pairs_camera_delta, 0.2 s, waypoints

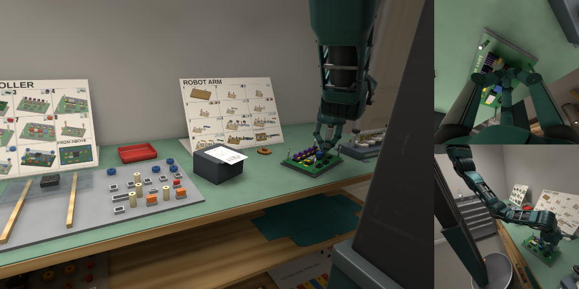R 393 10 870, -3 93 37, 63 30 -71, 0, tips 0 -7 152, 7 4 153, -7 4 153. Base. Camera 365, 3 -93 -36

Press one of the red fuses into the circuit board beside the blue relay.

position x=+1 y=+2 z=+0 rotation rx=-0.6 ry=+0.0 rz=+0.0 grip=+5 thumb thumb_x=+0 thumb_y=-8 thumb_z=+0 index index_x=+6 index_y=+3 index_z=-1 middle middle_x=-6 middle_y=+4 middle_z=-1 | base forward=+0 left=+0 turn_left=+0.0
